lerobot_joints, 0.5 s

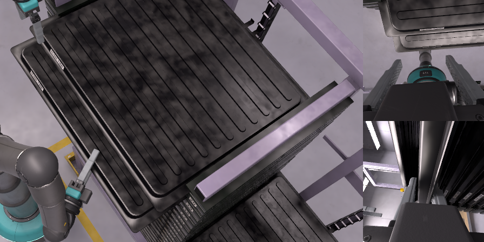R joints 162 34 102 133 72 107 96, 256 -338 1488, 86 50 5, 5 1 -100, 24. L joints 161 4 -117 57 -21 115 -128, 278 -7 1699, 0 0 -100, 0 -100 0, 80. Torso joints 575. Camera 54 -743 2739, 34 26 -90, 79 -60 13
{"right_j1.pos": 161.8, "right_j2.pos": 34.1, "right_j3.pos": 101.6, "right_j4.pos": 132.5, "right_j5.pos": 71.9, "right_j6.pos": 107.4, "right_j7.pos": 95.7, "right_grip.pos": 30, "left_j1.pos": 160.8, "left_j2.pos": 3.6, "left_j3.pos": -116.8, "left_j4.pos": 57.5, "left_j5.pos": -20.7, "left_j6.pos": 115.2, "left_j7.pos": -127.5, "left_grip.pos": 100, "t1.pos": 575.1}

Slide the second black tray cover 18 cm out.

{"right_j1.pos": 161.3, "right_j2.pos": 35.1, "right_j3.pos": 101.4, "right_j4.pos": 132.5, "right_j5.pos": 71.5, "right_j6.pos": 107.6, "right_j7.pos": 95.2, "right_grip.pos": 55, "left_j1.pos": 160.9, "left_j2.pos": 3.7, "left_j3.pos": -116.8, "left_j4.pos": 57.7, "left_j5.pos": -20.7, "left_j6.pos": 115.1, "left_j7.pos": -127.4, "left_grip.pos": 100, "t1.pos": 575.3}
